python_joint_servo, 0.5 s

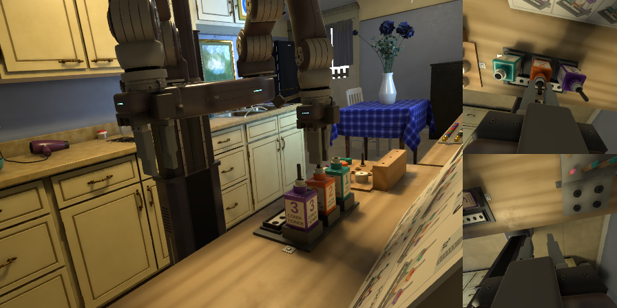R joints 39 19 23 122 0 16 -40, 285 -374 228, -1 1 -100, 1 -100 -1, 30. L joints -33 54 -3 111 0 19 34, 390 -30 161, 0 0 -100, 2 -100 0, 20. Torso joints 877. Base. Camera 715 -634 347, -69 69 -23, 72 68 -11
right.servo_j([0.689, 0.338, 0.402, 2.131, 0.002, 0.279, -0.706])
right.gripper.move(0.030)
left.servo_j([-0.583, 0.935, -0.059, 1.934, 0.008, 0.326, 0.594])
left.gripper.move(0.020)
torso.move(0.877)
base.move(0.000, 0.000, 0.000)

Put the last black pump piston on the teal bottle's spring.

right.servo_j([0.687, 0.337, 0.402, 2.131, 0.001, 0.279, -0.703])
left.servo_j([-0.494, 0.747, -0.054, 2.087, 0.010, 0.357, 0.504])
